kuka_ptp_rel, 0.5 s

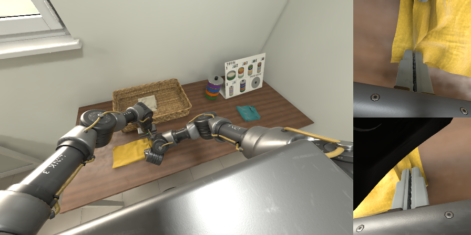R joints 49 3 -102 83 -43 -71 144, 460 16 21, 57 2 -82, 1 -100 -2, 2. L joints 69 -12 -124 41 -57 6 -29, 544 29 19, 0 4 -100, -1 100 4, 2. Torso joints 897. Base. Camera 120 -24 783, 56 -19 -81, -32 -95 0

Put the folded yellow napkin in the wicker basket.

R: PTP_REL {A1 0.01, A2 -0.15, A3 0.92, A4 0.87, A5 -2.51, A6 -0.82, A7 1.73}
R: GRIP(37.8)
L: PTP_REL {A1 0.08, A2 -0.62, A3 0.00, A4 -0.58, A5 -0.33, A6 0.36, A7 0.06}
L: GRIP(37.5)
